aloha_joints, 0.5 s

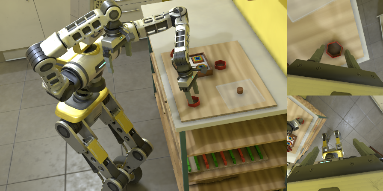R joints 161 28 -115 87 -31 107 -126, 315 -131 417, 0 0 -100, 0 -100 0, 110. L joints 102 47 -106 114 -100 75 73, 452 183 56, 24 2 -97, 9 -100 0, 64. Torso joints 336. Base. Camera 1130 -1105 1247, -47 63 -62, 85 52 -11
[1.773, 0.822, -1.855, 1.984, -1.738, 1.315, 1.278, 0.58, 2.802, 0.483, -2.014, 1.516, -0.536, 1.872, -2.195, 1.00, 0.336, 0.000, 0.000, 0.000]

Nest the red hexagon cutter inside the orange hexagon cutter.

[1.746, 0.824, -1.866, 1.984, -1.770, 1.292, 1.284, 0.58, 2.802, 0.484, -2.015, 1.517, -0.536, 1.871, -2.195, 1.00, 0.336, 0.000, 0.000, 0.000]
